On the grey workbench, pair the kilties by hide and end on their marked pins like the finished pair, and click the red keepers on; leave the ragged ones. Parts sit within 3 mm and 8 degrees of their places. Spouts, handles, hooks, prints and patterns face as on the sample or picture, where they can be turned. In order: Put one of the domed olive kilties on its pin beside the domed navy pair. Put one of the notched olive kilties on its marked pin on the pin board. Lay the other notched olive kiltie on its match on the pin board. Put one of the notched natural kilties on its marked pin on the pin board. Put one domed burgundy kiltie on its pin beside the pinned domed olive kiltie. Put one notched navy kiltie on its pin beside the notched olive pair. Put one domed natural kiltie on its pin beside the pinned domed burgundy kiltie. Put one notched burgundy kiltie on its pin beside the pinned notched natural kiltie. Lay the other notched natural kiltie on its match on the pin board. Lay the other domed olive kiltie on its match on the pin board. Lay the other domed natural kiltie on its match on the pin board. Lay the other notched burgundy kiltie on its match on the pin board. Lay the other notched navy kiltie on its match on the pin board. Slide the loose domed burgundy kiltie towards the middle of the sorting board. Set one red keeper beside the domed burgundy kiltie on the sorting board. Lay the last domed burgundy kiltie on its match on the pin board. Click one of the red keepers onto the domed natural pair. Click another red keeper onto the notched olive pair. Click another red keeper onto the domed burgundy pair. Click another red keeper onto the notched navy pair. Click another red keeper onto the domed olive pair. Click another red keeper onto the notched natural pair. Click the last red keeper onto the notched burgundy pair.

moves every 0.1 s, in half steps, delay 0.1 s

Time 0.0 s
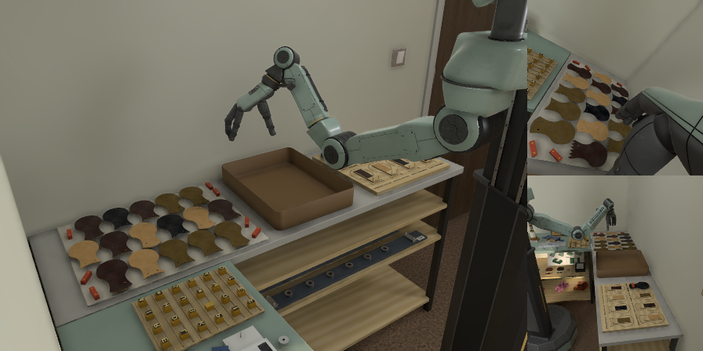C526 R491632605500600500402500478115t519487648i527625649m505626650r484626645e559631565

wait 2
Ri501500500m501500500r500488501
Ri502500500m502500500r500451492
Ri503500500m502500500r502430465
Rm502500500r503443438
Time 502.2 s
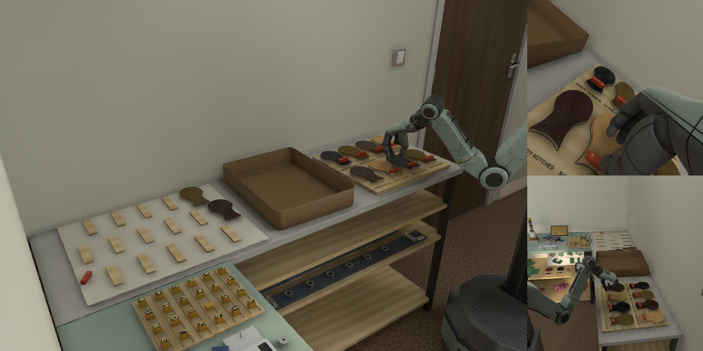C526 R630683671499600500442499582028t519533649i531580650m508580650r487548579e709687632

R413460464500470500500
R408474461501470502500
R405484460500470503500
R405492460498470501500
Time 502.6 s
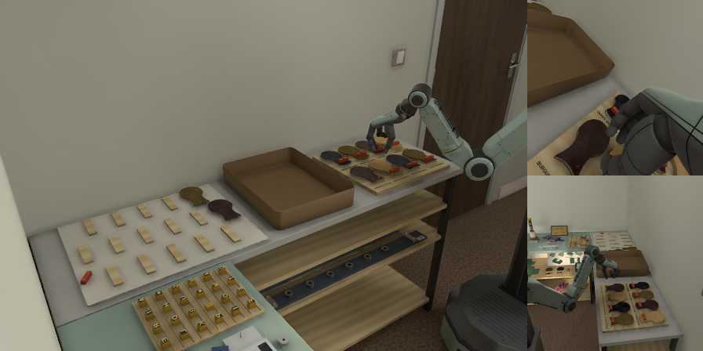C526 R611673663501600501425500566028t519533649i531580650m508580650r487548580e695677633

R402498460498470501500
R402500460500470503500
R402500460500470503500
R404500459500470503500
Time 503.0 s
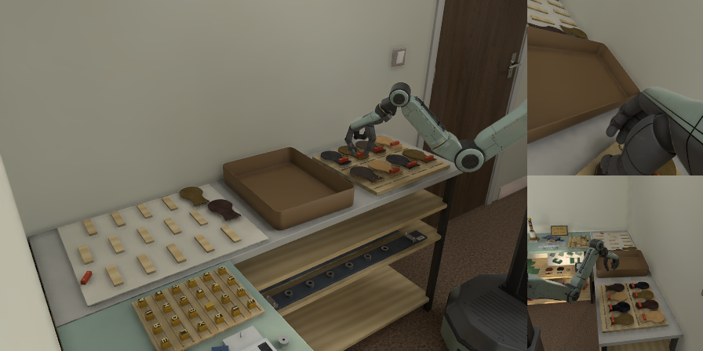C526 R590672654501600500412501547028t519533649i531580650m508580650r487548580e684668632

R404502459498470504500
R406502462498472504500
R412502465500474503500
R423502469500476503500
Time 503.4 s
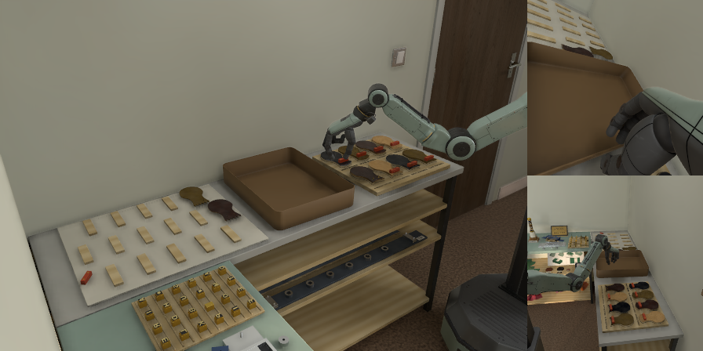C526 R568672645501600500403501525028t519533649i531580650m508580650r487548580e673655631

R438502474498480504500
R461502486498488504500
R485500495
hold
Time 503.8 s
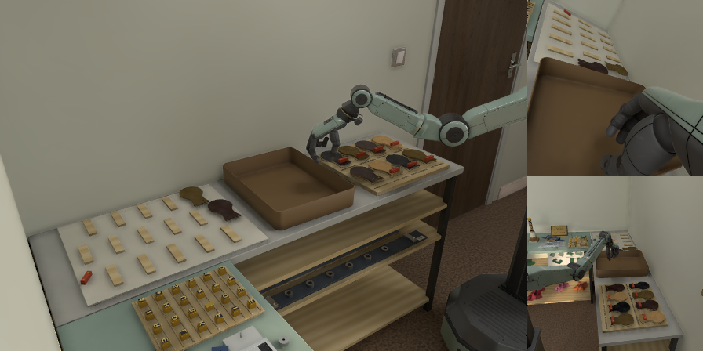C526 R555672640501600500401501511028t519533649i531580650m508580650r487548580e665642631

hold
hold
hold
hold
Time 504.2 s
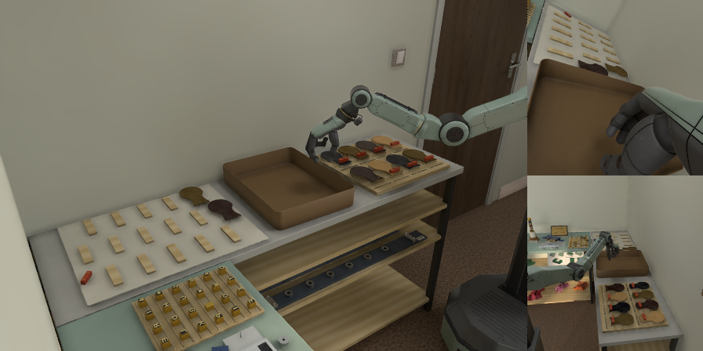C526 R554672639500600499401500510028t519533649i531580650m508580650r487548580e666642631

B503500500
R500500500 B507500500
B511500500
B516500500
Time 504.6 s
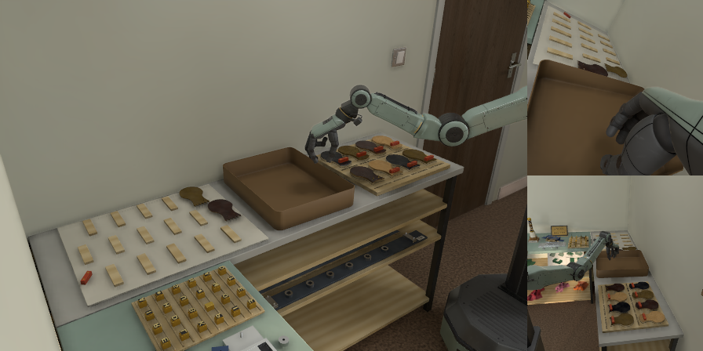C526 R554672639500600499401500511028t519533649i531580650m508580650r487548580e664643630

B520500500
B524500500
B528500501
B532500501
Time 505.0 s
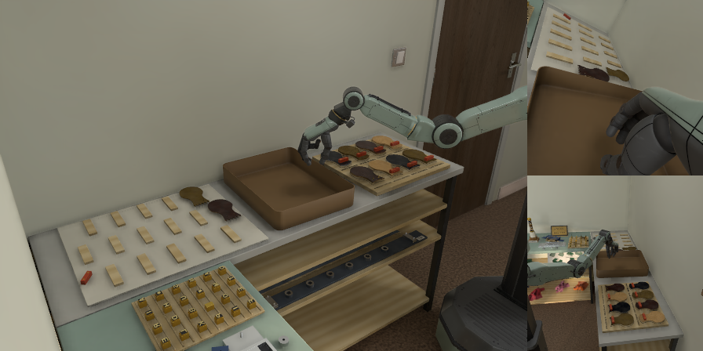C526 R546672634500600499401500511028t519533649i531580650m508580650r487548580e657643625

B536500501
B540500500
B544500500
B547500501
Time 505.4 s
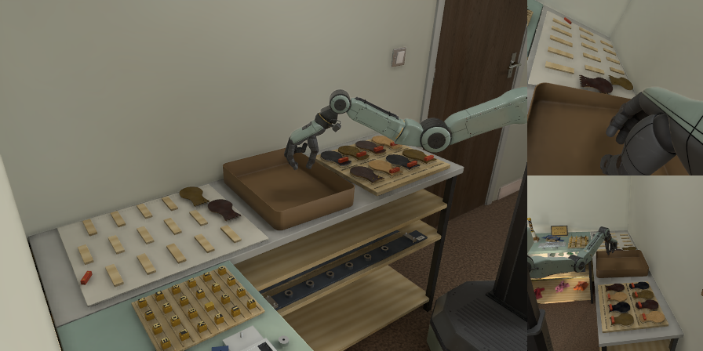C526 R534672627500600499401500510028t519533649i531580650m508580650r487548580e644643617

B549500501
B552500500
B555500500
B557500501
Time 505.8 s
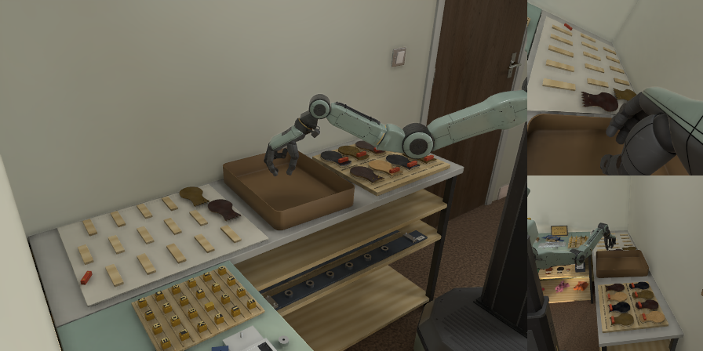C526 R514672614500600499401500510028t519533649i531580650m508580650r487548580e625643605

B559500501
B561500501
B563500501
B564500501
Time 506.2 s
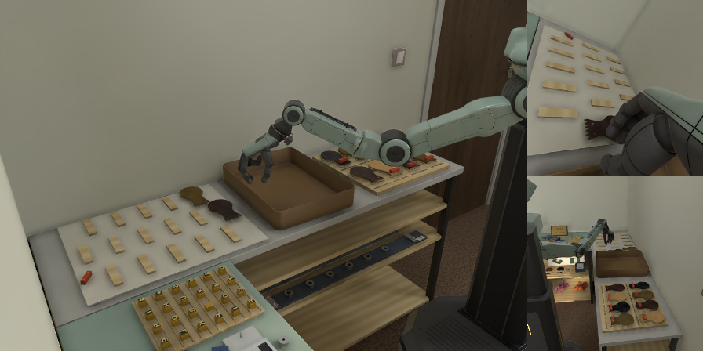C526 R491672599500600499400500510028t519533649i531580650m508580650r487548580e602643591

B565500501
B565500501
B565500500
B565500500
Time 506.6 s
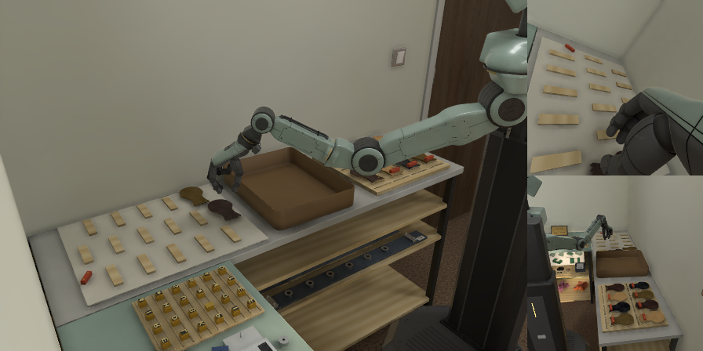C526 R466672583500600499400500510028t519533649i531580650m508580650r487548580e578643576

B566500501
B565500501
B564500501
B562500501
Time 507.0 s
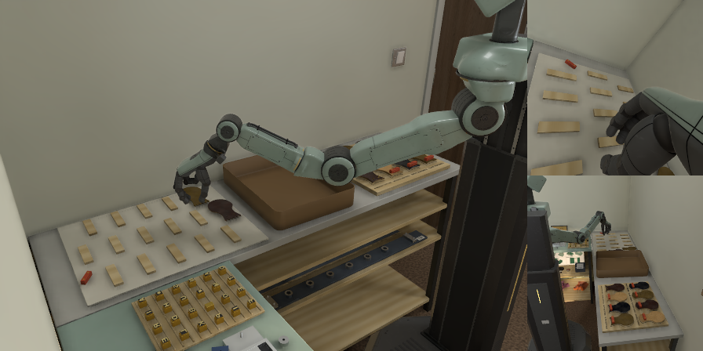C526 R444672570500600499400500510028t519533649i531580650m508580650r487548580e553642560

B561500501
B559500500
B557500500
B554500501
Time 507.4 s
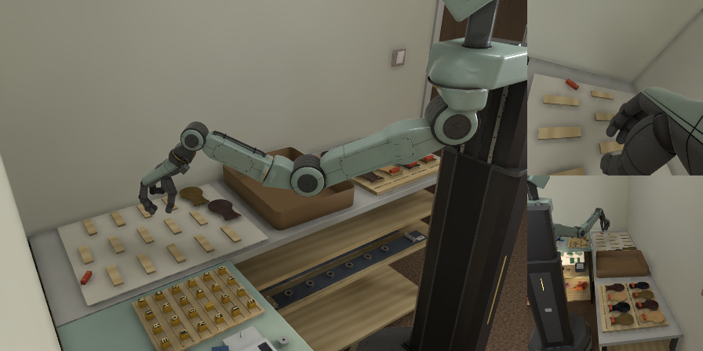C526 R421672554500600499400500509028t519533649i531580650m508580650r487548580e529642545

B552500501
B549500501
B546500500
B543500500
